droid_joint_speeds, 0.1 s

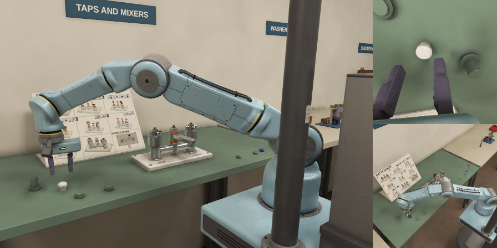R joints -53 61 -14 54 -9 79 25, 521 503 72, 0 0 -100, 10 99 0, 40. Torso joints 532. Base. Camera -381 664 397, 80 -57 -21, -58 -82 1

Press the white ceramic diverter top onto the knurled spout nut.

[0.00, 0.01, 0.00, -0.02, 0.00, 0.01, 0.00, 0.45, 0.000, 0.000, 0.000, 0.00]
